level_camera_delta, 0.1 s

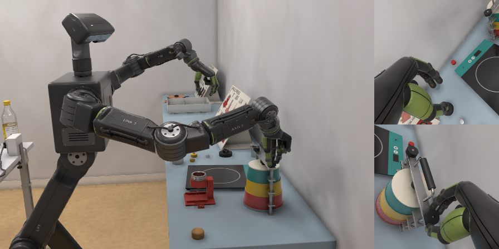R 270 468 1256, 0 100 0, 58 0 81, 25, tips 15 27 125, 24 67 126, 6 66 125, -10 40 66, -21 39 60. L 73 323 1744, 0 100 1, -96 0 28, 35, tips 15 -22 125, 24 -71 125, 6 -71 125, -10 -41 66, -21 -39 59. Base. Camera 664, -1 26 97, 100 3 0

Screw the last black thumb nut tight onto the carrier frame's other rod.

R501500500500528500484t501515496i499493498m500495498r500501498l500500498 L500500500500500500499t500501500i500501500r500500500l500500500 B500500500
